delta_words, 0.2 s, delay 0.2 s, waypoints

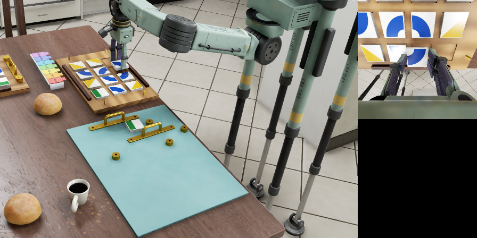R -117 925 1606, 1 100 0, -52 0 85, 49. Base. Camera 986, 7 59 81, 99 -11 0

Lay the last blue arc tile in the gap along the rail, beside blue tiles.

R left 7 down 9 away 10 tipaway 0 close 6 B499500500
